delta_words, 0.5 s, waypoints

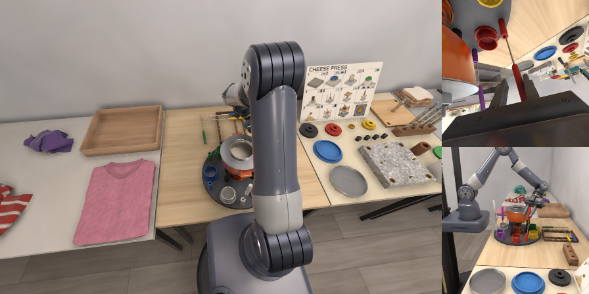R 204 567 471, 70 64 -30, 39 0 92, 34. Base. Head -7 54. Camera 764, 0 81 58, 100 0 0

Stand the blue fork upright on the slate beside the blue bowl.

R left 33 up 13 away 26 ccw 2 tipleft 6 B500500500
